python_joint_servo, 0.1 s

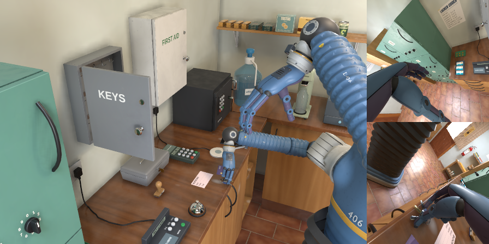R joints -49 38 61 123 -84 93 102, 215 -666 16, 8 -7 -99, 40 92 -3, 21, tips 16 15 145, 14 67 142, 7 35 72, -9 33 62. L joints 126 18 -64 104 96 -115 86, 434 -69 695, 0 0 -100, -100 0 0, 116, tips 15 27 139, 23 -111 142, 6 -111 142, -11 -111 137. Torso joints 474. Camera 883 561 1092, -29 -83 -47, -94 33 -1
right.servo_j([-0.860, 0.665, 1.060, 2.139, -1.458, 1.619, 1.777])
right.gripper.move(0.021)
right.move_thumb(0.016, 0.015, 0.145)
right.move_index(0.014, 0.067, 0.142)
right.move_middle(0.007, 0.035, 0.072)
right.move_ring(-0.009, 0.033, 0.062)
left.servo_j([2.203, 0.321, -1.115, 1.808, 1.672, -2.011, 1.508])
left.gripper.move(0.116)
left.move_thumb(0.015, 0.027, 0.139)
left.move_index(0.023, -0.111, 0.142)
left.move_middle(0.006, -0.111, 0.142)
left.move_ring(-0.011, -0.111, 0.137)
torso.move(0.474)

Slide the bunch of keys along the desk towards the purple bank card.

right.servo_j([-0.881, 0.614, 1.094, 2.161, -1.479, 1.607, 1.794])
right.gripper.move(0.006)
right.move_thumb(0.015, 0.020, 0.145)
right.move_index(0.016, 0.062, 0.141)
right.move_middle(0.007, 0.036, 0.071)
left.servo_j([2.203, 0.321, -1.116, 1.807, 1.671, -2.011, 1.508])
